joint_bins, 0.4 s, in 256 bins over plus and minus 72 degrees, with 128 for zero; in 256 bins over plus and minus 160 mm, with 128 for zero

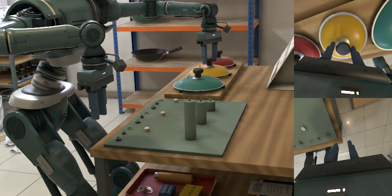R joints 76 87 -75 119 -91 91 -146, 351 -395 112, 0 -1 -100, -3 -100 1, 30. L joints 82 72 -84 91 -92 88 170, 456 438 87, 0 -1 -100, -48 -88 1, 50. Torso joints 323. Base. Camera 880 -1374 461, -36 89 -28, 93 35 -6

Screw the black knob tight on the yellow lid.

128 128 128 128 128 128 128 69 128 128 128 128 128 128 125 77 128 128 128 128
